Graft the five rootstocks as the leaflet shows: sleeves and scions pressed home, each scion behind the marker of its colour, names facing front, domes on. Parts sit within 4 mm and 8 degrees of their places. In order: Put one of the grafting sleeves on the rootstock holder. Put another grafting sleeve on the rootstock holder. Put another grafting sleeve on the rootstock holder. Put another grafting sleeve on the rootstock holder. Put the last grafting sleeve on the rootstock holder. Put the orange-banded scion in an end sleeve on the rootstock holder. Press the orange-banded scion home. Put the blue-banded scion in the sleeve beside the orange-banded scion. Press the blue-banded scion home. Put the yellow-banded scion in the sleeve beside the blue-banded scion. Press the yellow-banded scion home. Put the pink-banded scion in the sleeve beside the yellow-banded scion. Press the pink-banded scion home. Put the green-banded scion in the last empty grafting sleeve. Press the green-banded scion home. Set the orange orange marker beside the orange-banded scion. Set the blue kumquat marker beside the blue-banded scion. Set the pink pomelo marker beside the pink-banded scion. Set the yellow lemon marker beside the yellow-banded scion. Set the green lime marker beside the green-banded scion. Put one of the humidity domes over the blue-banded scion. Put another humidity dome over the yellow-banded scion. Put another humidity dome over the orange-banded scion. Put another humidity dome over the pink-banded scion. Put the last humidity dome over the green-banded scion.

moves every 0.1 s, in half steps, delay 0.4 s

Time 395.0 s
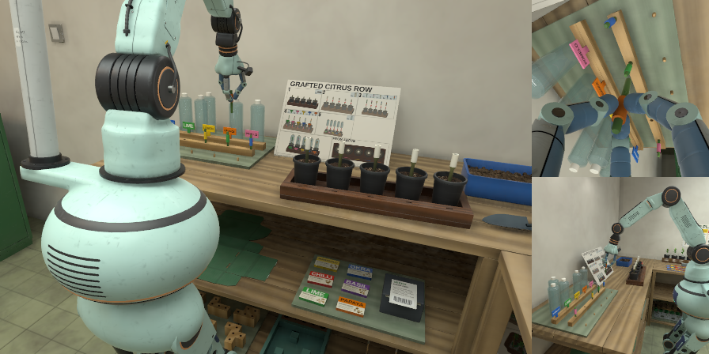C522 R480557568503596527404511474008t500489646i511506646m490506646e460449482

R594490443497522500500
R594492443497522500500
R595492442497522500500
R595490445496522499500
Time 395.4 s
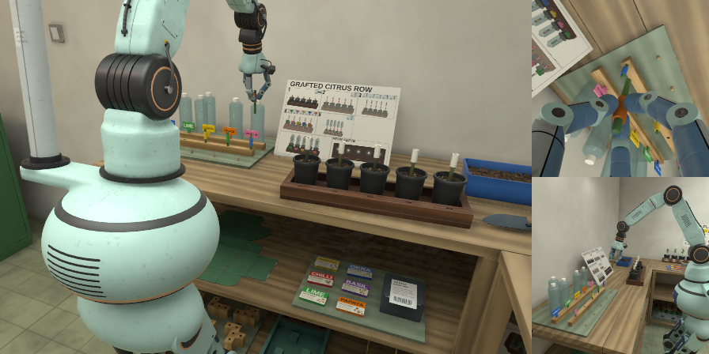C522 R501555556506597524401509489008t500489646i511506646m490506646e465447476

R597488443497524497500
R592486445498522499500
R592486442498522499500
R594484443497522497500
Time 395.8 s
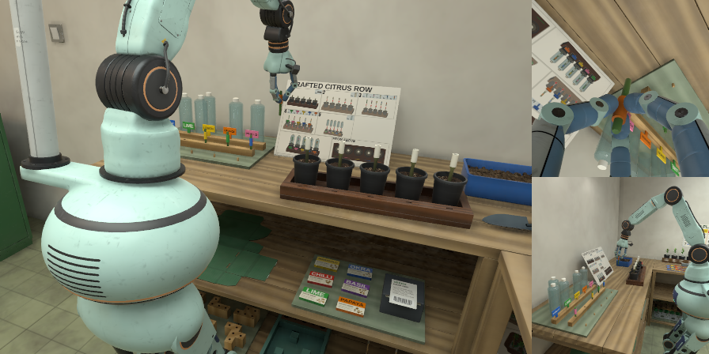C522 R522553544509597521400508505008t500489646i511506646m490506646e472447472

R594484443497522497500
R592484445498522499500
R594482443498522499500
R594482443498522499500
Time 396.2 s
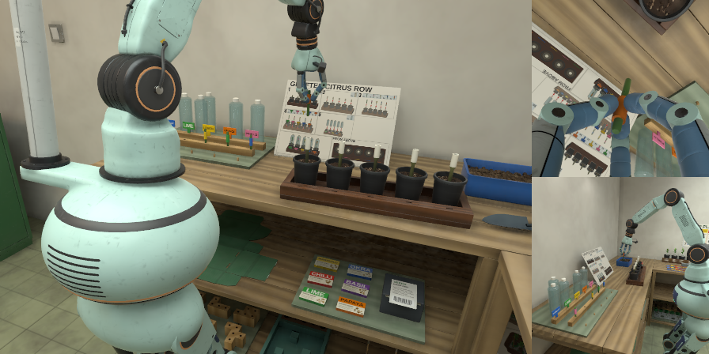C522 R542550532513598518403509522008t500489646i511506646m490506646e478448468

R591484444498522499500
R592484442500522497500
R594486443500520497500
R594488443500518497500
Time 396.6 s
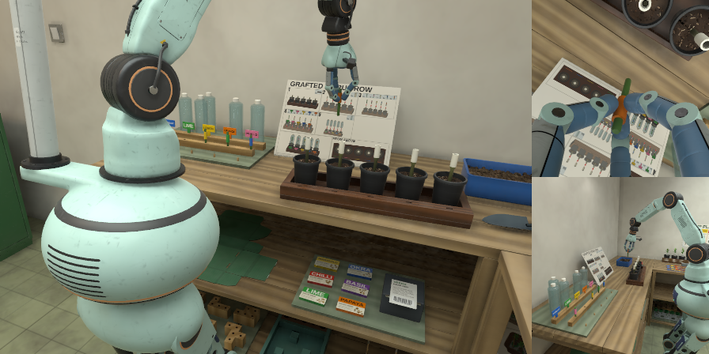C522 R563546520516598515408509538008t500489646i511506646m490506646e487451466

R594492443500518497500
R592496445500518497500
R594502443500518497500
R592508442500516497500i489495494m509494495
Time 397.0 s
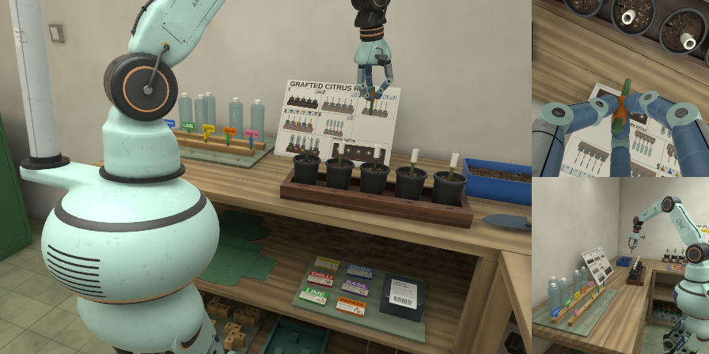C522 R584543507519598512415510551008t500489646i511506646m490506646e498457463

R592516442500514497500
R591524444500514497500
R584534448500514497500
R573542458501512498500
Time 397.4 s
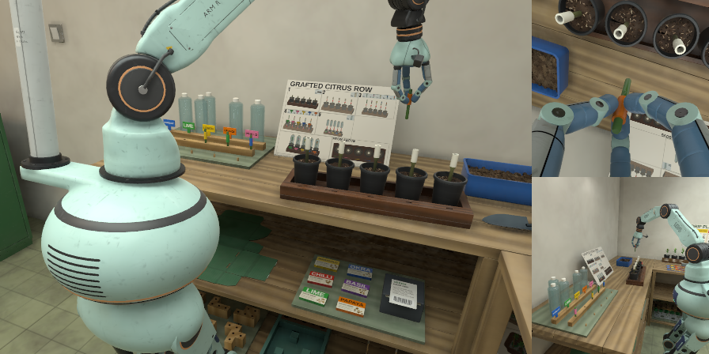C522 R604543495521597509422511562008t500489646i511506646m490506646e511467460

R558546466503508497500
R539544476501506496500
R522536487500504497500t500506497i491495495m507495496
R510526495t500505498i493496496m506496497
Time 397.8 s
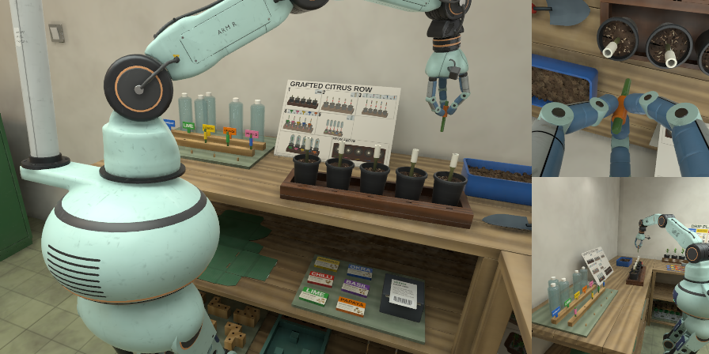C522 R623550484522597507429511569008t500489646i511506646m489506646e525486456

hold
hold
hold
hold
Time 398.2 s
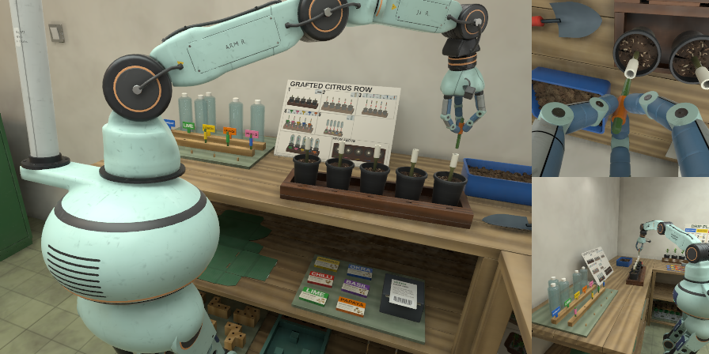C522 R629558481524597507431512571008t500489646i511506646m489506646e530495455

R500502500
R500508500
R499510502
R499512502
R499512502
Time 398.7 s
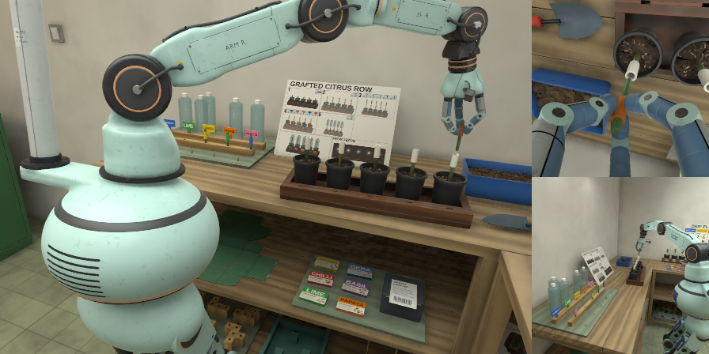C522 R629558481524597507431512571008t500489646i511506646m489506646e530494455

R500512500
R500510500
R502512501
R502512501
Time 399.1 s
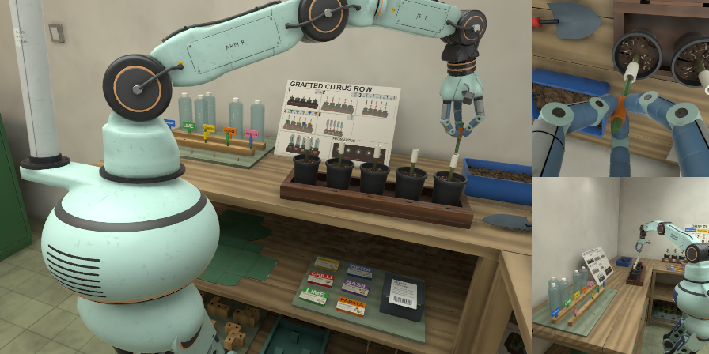C522 R629560481524597507431512571008t500489646i511506646m489506646e530494455

R502512501
R502510501
R502510501
hold
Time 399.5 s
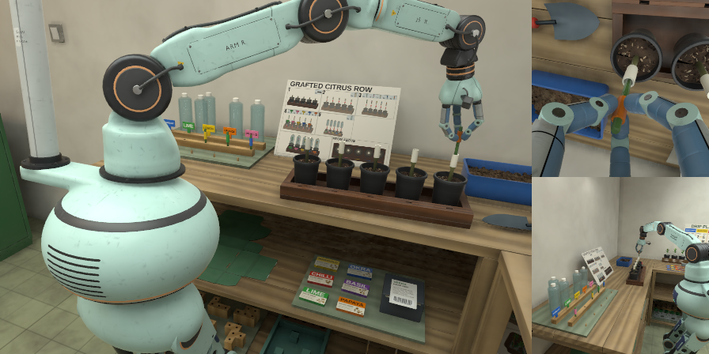C522 R629563481524597507431512571008t500489646i511506646m489506646e530495455

R500504500
Rt500507497i492495496m509496496
Rt500508496i491494495m510495495
Rt500506497i493495496m508496496
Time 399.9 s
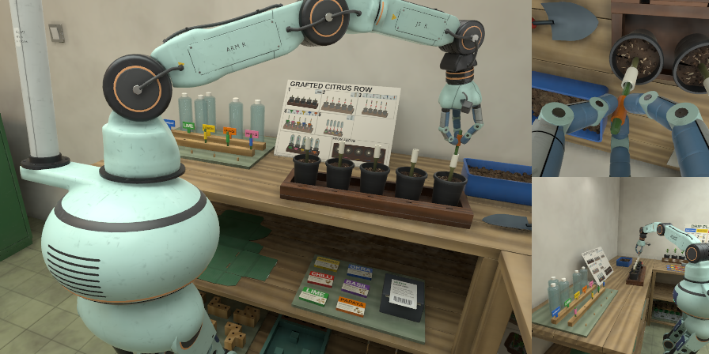C522 R629565481524597507431512571008t500489646i511506646m489506646e530496455

Rt500502499i497498499m502498499
Rt500499500i501501500m499500500
Rt500497500i503502500m497502500
Rt500495500i504503500m496503500
Rt500496500
